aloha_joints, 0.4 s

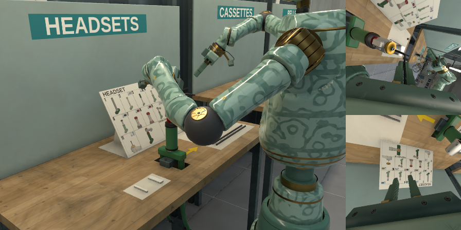R joints 125 61 -121 136 77 -69 91, 462 -214 1114, 63 16 -76, -24 97 1, 25. L joints 51 44 -43 110 124 -77 -111, 443 78 1091, 1 -86 -52, 1 -52 86, 4. Torso joints 381. Base. Camera 55 1083 1349, 36 -88 -30, -93 -37 -1
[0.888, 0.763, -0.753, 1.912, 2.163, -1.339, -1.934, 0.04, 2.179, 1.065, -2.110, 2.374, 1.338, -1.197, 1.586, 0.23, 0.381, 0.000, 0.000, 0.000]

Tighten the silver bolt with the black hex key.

[0.859, 0.772, -0.745, 1.942, 2.106, -1.285, -1.905, 0.00, 2.178, 1.065, -2.110, 2.373, 1.337, -1.197, 1.586, 0.23, 0.381, 0.000, 0.000, 0.000]
